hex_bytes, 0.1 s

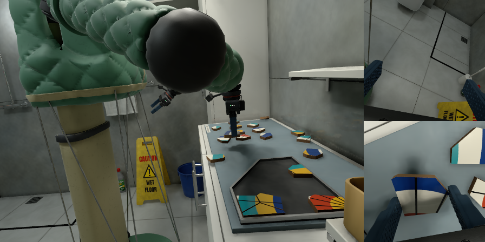R 176 224 804, 1 100 1, 18 -1 98, 64. L -206 182 1370, -84 55 1, -12 -20 97, 110. Camera 305, -2 20 98, 99 11 0

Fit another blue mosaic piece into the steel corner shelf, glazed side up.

7A969A7F88147E67DE8208007FF7FF7FF800800000
